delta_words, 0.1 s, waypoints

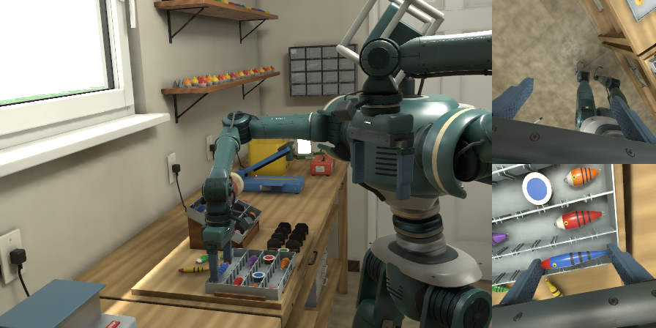R -89 540 1207, 0 100 1, -28 0 -96, 91. L 215 227 820, 0 100 0, -39 0 92, 110. Base. Camera 603, -1 22 98, 100 5 0

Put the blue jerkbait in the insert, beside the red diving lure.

R down 10 ccw 1 close 10 B500500500
